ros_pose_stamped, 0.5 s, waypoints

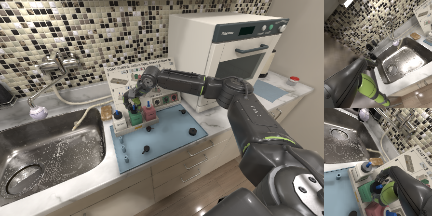R 587 -140 978, 0 0 -100, 83 56 0, 32, tips 15 24 124, 23 70 125, 6 71 125, -10 40 61, -21 39 55. L 363 423 1268, 0 0 -100, -100 0 0, 96, tips 15 12 123, 21 -106 124, 4 -106 125, -13 -107 122, -28 -104 102. Base. Head -28 41. Camera 97 -38 1405, 66 -36 -66, -47 -88 0
right_pose: {position: {x: 0.5870, y: -0.1403, z: 0.9779}, orientation: {x: -0.470, y: -0.883, z: 0.001, w: 0.001}}
right_gripper: {position: 0.0319}
right_thumb: {thumb_x: 0.0149, thumb_y: 0.0235, thumb_z: 0.1240}
right_index: {index_x: 0.0234, index_y: 0.0697, index_z: 0.1249}
right_middle: {middle_x: 0.0057, middle_y: 0.0711, middle_z: 0.1249}
right_ring: {ring_x: -0.0096, ring_y: 0.0400, ring_z: 0.0606}
right_little: {little_x: -0.0209, little_y: 0.0393, little_z: 0.0546}
left_pose: {position: {x: 0.3634, y: 0.4227, z: 1.2680}, orientation: {x: 0.707, y: -0.707, z: 0.000, w: 0.002}}
left_gripper: {position: 0.0960}
left_thumb: {thumb_x: 0.0150, thumb_y: 0.0120, thumb_z: 0.1231}
left_index: {index_x: 0.0211, index_y: -0.1056, index_z: 0.1242}
left_middle: {middle_x: 0.0040, middle_y: -0.1062, middle_z: 0.1253}
left_ring: {ring_x: -0.0126, ring_y: -0.1069, ring_z: 0.1215}
left_little: {little_x: -0.0281, little_y: -0.1044, little_z: 0.1022}
base: {forward: 0.0000, left: 0.0000, turn_left: 0.000}
head: {pan: -0.489, tilt: 0.717}

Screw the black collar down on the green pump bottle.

right_pose: {position: {x: 0.5866, y: -0.1407, z: 0.9762}, orientation: {x: -0.803, y: -0.596, z: -0.002, w: -0.001}}
right_gripper: {position: 0.0174}
right_thumb: {thumb_x: 0.0168, thumb_y: 0.0409, thumb_z: 0.1199}
right_index: {index_x: 0.0225, index_y: 0.0628, index_z: 0.1234}
right_middle: {middle_x: 0.0055, middle_y: 0.0606, middle_z: 0.1220}
right_ring: {ring_x: -0.0095, ring_y: 0.0410, ring_z: 0.0575}
right_little: {little_x: -0.0210, little_y: 0.0404, little_z: 0.0519}
left_pose: {position: {x: 0.3634, y: 0.4224, z: 1.2682}, orientation: {x: 0.707, y: -0.707, z: 0.000, w: 0.001}}
